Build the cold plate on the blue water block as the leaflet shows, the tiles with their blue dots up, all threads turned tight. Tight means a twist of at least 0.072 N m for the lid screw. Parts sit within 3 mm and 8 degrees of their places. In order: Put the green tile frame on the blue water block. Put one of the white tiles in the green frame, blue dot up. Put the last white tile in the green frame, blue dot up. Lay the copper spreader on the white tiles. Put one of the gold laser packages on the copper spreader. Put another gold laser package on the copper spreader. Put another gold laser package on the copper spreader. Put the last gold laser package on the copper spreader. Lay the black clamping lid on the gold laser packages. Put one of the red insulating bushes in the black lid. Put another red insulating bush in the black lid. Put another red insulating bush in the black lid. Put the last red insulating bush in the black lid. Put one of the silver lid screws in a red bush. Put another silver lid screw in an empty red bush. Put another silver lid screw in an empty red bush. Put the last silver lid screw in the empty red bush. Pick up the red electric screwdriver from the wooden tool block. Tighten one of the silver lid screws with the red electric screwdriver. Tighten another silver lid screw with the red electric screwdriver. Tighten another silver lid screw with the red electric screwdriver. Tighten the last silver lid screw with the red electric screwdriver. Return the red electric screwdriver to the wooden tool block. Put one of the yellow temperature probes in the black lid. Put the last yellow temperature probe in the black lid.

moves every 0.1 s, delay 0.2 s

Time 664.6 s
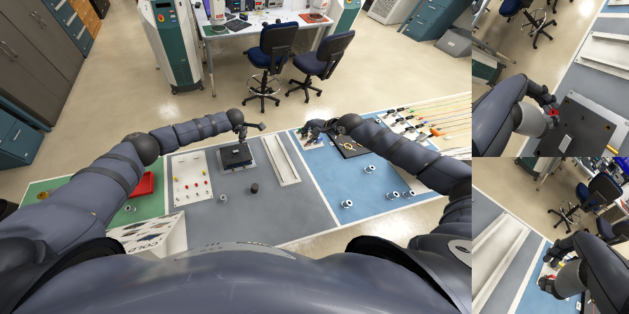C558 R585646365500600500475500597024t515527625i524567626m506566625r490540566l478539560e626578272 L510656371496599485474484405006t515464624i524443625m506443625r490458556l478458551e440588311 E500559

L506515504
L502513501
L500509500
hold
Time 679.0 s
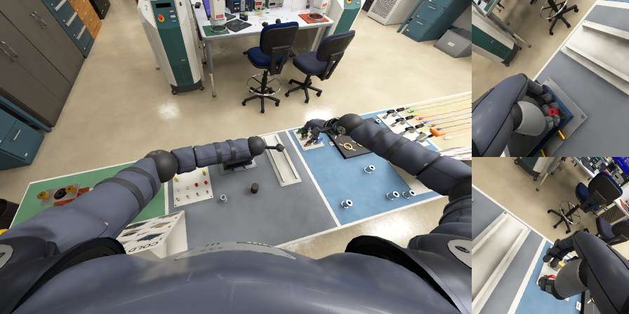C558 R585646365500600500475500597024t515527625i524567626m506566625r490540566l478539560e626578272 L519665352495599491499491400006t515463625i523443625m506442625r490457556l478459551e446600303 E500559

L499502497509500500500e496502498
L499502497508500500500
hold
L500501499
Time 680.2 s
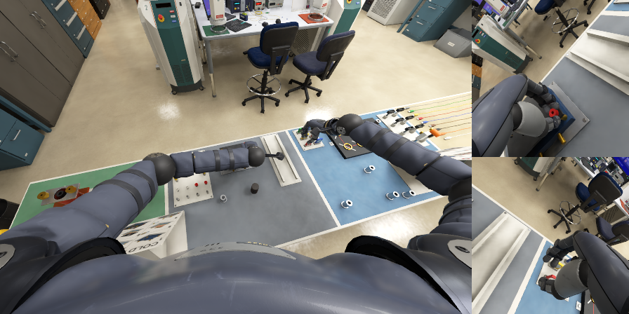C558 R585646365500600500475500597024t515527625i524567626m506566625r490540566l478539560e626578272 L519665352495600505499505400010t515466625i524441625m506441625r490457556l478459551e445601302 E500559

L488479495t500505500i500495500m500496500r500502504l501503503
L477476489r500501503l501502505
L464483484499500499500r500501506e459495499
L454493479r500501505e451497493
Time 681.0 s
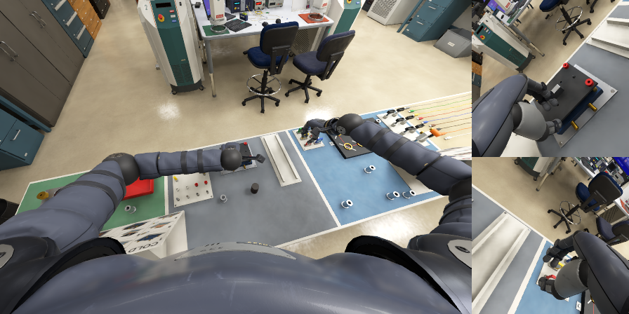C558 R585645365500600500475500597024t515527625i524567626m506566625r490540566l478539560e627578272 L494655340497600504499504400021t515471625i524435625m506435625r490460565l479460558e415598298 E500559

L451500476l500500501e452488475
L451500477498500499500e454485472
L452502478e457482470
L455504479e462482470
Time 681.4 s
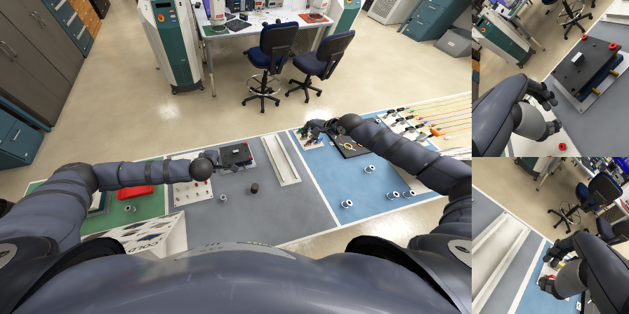C558 R585646365500600500475500597024t515527625i524567626m506566625r490540566l478539560e626578272 L472655329499600502499502400021t515471625i524435625m506435625r490460566l478461559e394593287 E500559

L462511482499500500500
L471519486498500499500
L482524492
L491525496
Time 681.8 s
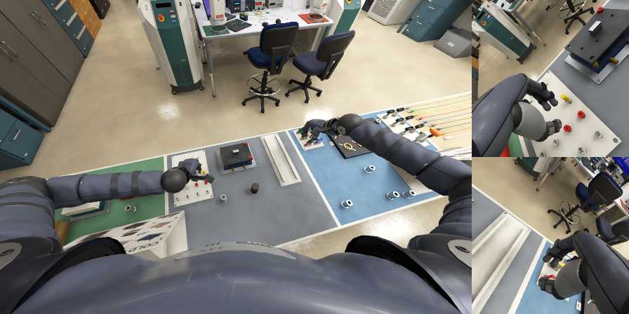C558 R585645365500600500475500597024t515527625i524567626m506566625r490540566l478539560e626578272 L456660322500600500499500400021t515471625i524435625m506435625r490460566l478461559e381587275 E500559

L497522499
L500517500
L501509500
hold
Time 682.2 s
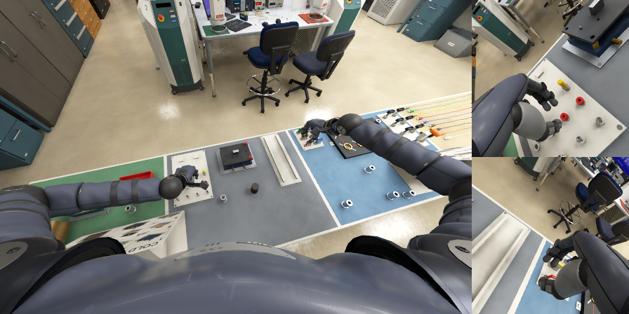C558 R585646365500600500475500597024t515527625i524567626m506566625r490540566l478539560e626578272 L453669321500600500499500400021t515471625i524435625m506435625r490460566l478461559e381590273 E500559

hold
L500506500
L500512500
L500513500e504504502
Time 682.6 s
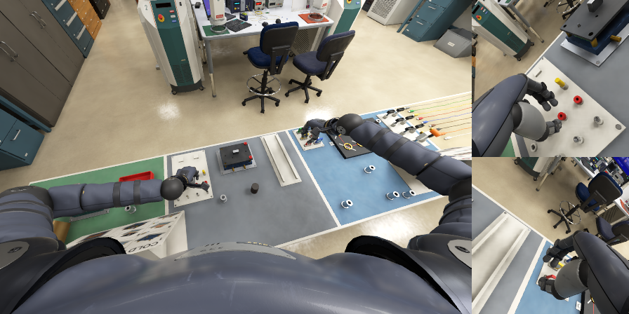C558 R585646365500600500475500597024t515527625i524567626m506566625r490540566l478539560e626578272 L453671321500600500499500400021t515471625i524435625m506435625r490460566l478461559e382591273 E500559

L500511500e504503503
L500510500
L500508499
L500504500
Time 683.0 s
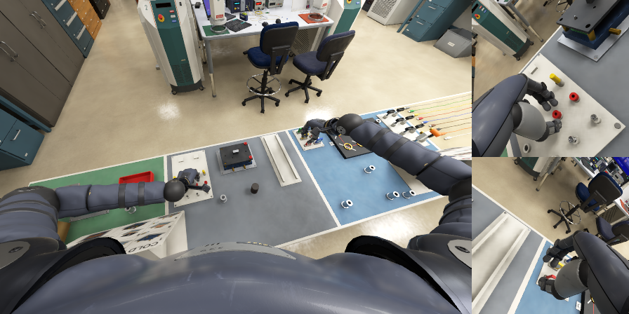C558 R585646365500600500475500597024t515527625i524567626m506566625r490540566l478539560e626578272 L453676321500600500499500400021t515471625i524435625m506435625r490460566l478461559e383592273 E500559

hold
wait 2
Lt500494500i500504500m500505500
hold
Lt500494500i500504500m500505500
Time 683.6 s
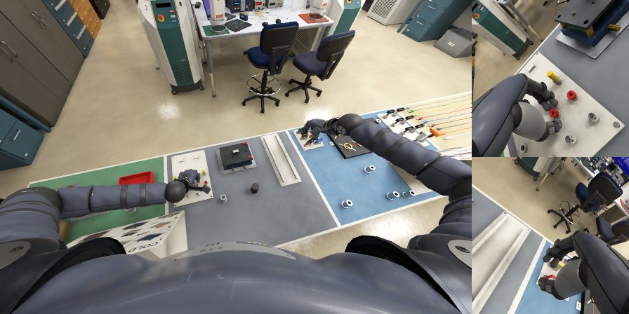C558 R585646365500600500475500597024t515527625i524567626m506566625r490540566l478539560e626578272 L453677321500600500499500400020t515470625i524436625m506436625r490460566l478461559e384593273 E500559

Lt500494500i500504500m500505500
Lt500494500i500504500m500505500
Lt500499499i500504500m500503500
Li500505500m500500499
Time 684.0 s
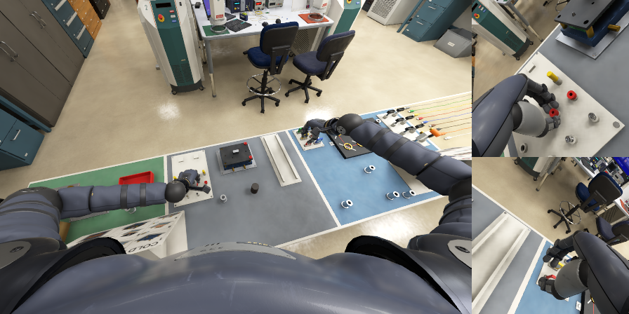C558 R585646365500600500475500597024t515527625i524567626m506566625r490540566l478539560e626578272 L453677321500600500499500400009t515465625i524441625m506442626r490460566l478461559e384593273 E500559

Lt501493498i500501500m500503499
Lt501487497i499501499m500505498r500500498l501500499
Li499501499r500500497l501500497
L500496500i499503499
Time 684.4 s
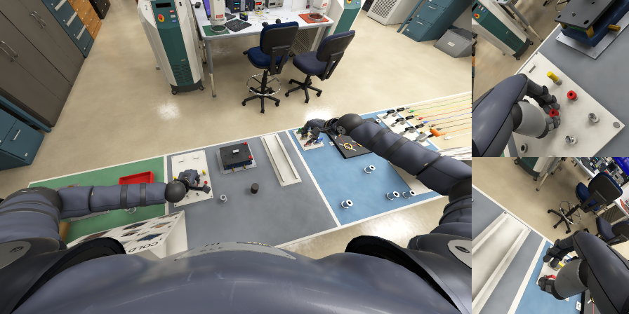C558 R585646365500600500475500597024t515527625i524567626m506566625r490540566l478539560e626578272 L453677321500600500499500400007t515464625i524442626m506442626r490460566l478461559e384593273 E500559

L500490500r500500497
L500480501t500491497i499504498r500500497l500500498
L500469502499500500500l500500498
L505464509498500500500r500500497l500499498
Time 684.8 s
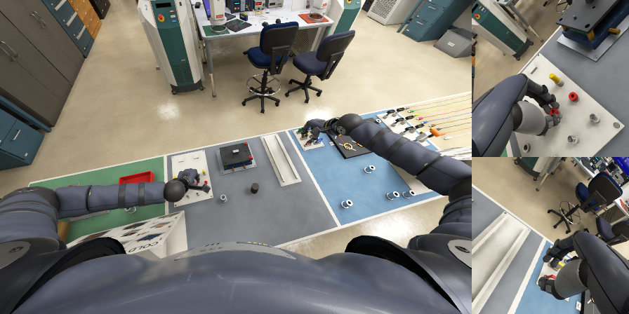C558 R585646365500600500475500597024t515527625i524567626m506566625r490540566l478539560e626578272 L453673321500600500499500400006t515463625i524441626m506442626r490460562l479461556e382591273 E500559

L513466520497500501500e505488521
L520475530496500501500r500499498l500499498e515493530
L525488538496500500500m500506497e523500532
L527496541496501500500r500499499l500499498e528504532
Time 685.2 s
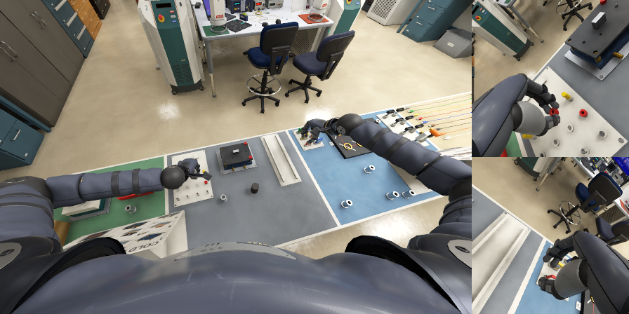C558 R585645365500600500475500597024t515527625i524567626m506566625r490540566l478539560e627578272 L458659329500600496499496400006t515463625i524441625m506442626r490460559l479460554e384587281 E500559

L526499541496500500500r499499499e530503530
L524499538496500500500t500489497i499505499r499499498e530502527
L522499535497500500500t500488497e529501524
L520500531498500500500m499507497r500499498l500500499e527500520
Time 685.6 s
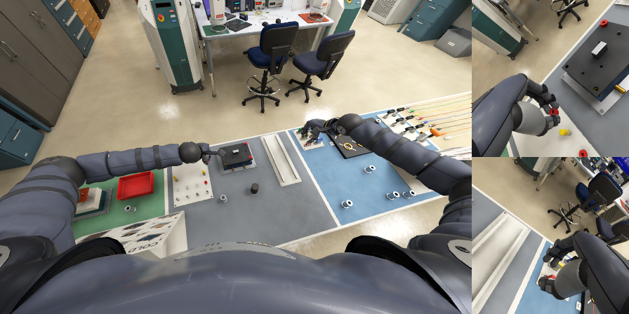C558 R585646365500600500476500597024t515527625i524567626m506566625r490540566l478539560e626578272 L470658346500599489499489401006t515463625i523442625m507442626r490458558l478459552e397588294 E500559

L518500529498500500500
L516501526t500488496r500499499
L515502522499500500500
L512504518499500500500t499490496m500506497
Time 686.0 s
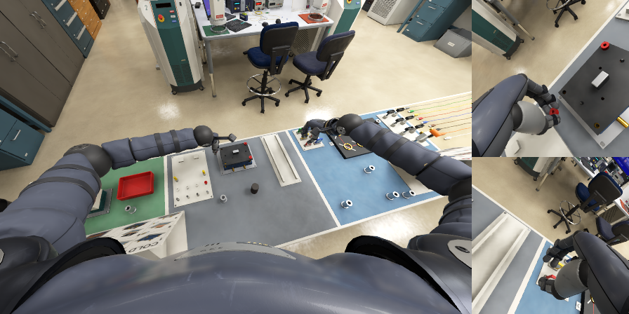C558 R585646365500600500475500597024t515527625i524567626m506566625r490540566l478539560e626578272 L478658359499599486499486401006t515463625i523442625m506443626r490457556l478459551e409588302 E500559

L509506515t499491498i500504499m500505498
L506508510500500500500r500500501l501500501
L503509505
L501508501t500490497
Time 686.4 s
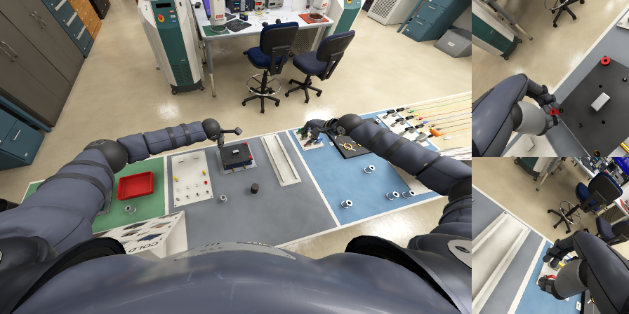C558 R585646365500600500475500597024t515527625i524567626m506566625r490540566l478539560e626578272 L482661365499599484499484401006t515463625i524442625m506442626r490457556l478459551e416589305 E500559

hold
hold
hold
L499504500
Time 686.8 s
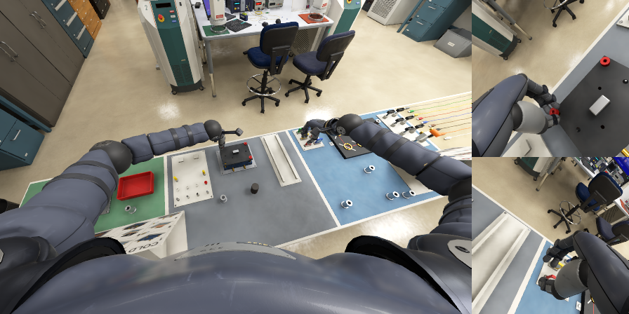C558 R585646365500600500475500597024t515527625i524567626m506566625r490540566l478539560e626578272 L483663366499599484499484401006t515463625i524442626m506442626r490457557l479459552e418590305 E500559

L499507499
L500506499
hold
L500502501
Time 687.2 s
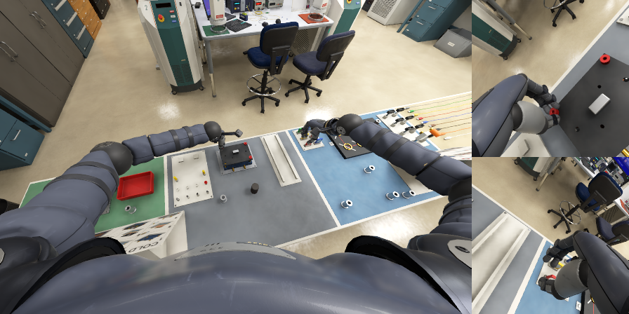C558 R585646365500600500475500597024t515527625i524567626m506566625r490540566l478539560e626578272 L483665365500599484499484401006t515463625i524442626m506442626r490457557l479459552e418591304 E500559

hold
L500502501502500499500i499504498m500506497
L499502501504500499500t500489496r500500499
L499502499508500499500t500487495m500506497l500500499
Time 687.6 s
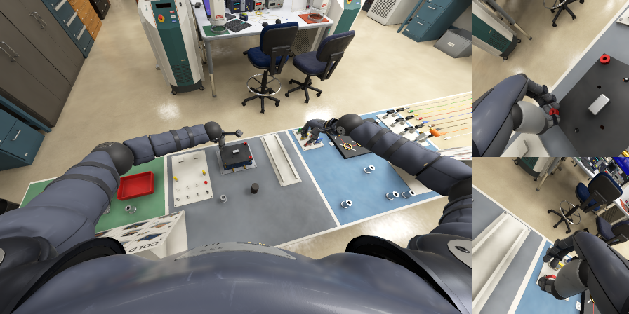C558 R585646365500600500475500597024t515527625i524567626m506566625r490540566l478539560e626578272 L483665366500599486499486401006t515463625i524443625m506443626r490457557l479459552e418591304 E500559

L499502497511500499500e491505494
L499502496512500499500t501486496m499505498
L499502497510500499500r500499499
L499503498506500499500
